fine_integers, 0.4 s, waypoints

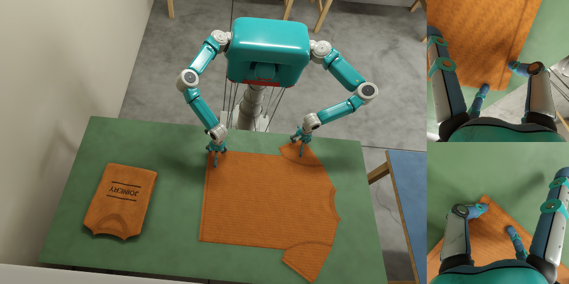R 534 -223 14, -1 0 -100, -1 100 0, 49, tips 0 -31 123, 96 0 109, 0 31 123, -96 0 109. L 420 243 14, 1 0 -100, 0 -100 0, 49, tips 0 31 123, 95 0 109, 0 -31 123, -95 0 109. Base. Camera 1189 -224 1353, -47 -1 -88, -10 99 3
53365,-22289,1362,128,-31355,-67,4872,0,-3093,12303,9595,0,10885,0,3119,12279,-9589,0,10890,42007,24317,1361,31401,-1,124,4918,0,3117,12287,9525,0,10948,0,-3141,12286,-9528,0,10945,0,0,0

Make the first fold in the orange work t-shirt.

53344,-21694,1205,132,-31336,-110,3644,0,-2464,12295,9594,0,10827,0,2493,12274,-9596,0,10826,42005,24332,1251,31402,1,103,3758,0,2584,12285,9706,0,10859,0,-2612,12283,-9708,0,10858,-1,1,-5
